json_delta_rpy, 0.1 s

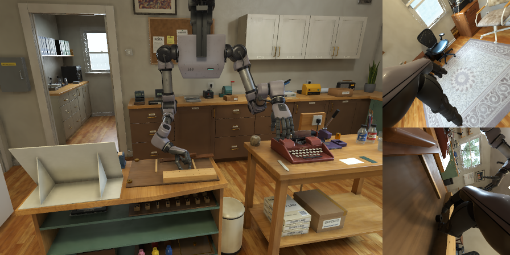R 391 -88 882, 56 28 -78, -19 96 20, 13, tips 15 27 124, 22 66 126, 5 43 75, -11 40 66, -27 38 59. L 488 350 1125, 0 0 -100, -100 0 0, 96, tips 15 12 123, 26 -105 124, 5 -106 125, -16 -106 122, -40 -102 103. Base. Camera 1527 -29 1478, -95 -2 -30, -2 100 -1

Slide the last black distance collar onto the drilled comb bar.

{"right": {"position": {"x": -0.3, "y": -0.4, "z": -3.1}, "grip": 0.06, "thumb": {"thumb_x": 0.0, "thumb_y": 0.9, "thumb_z": 0.0}, "index": {"index_x": -0.1, "index_y": -1.3, "index_z": 0.1}}}
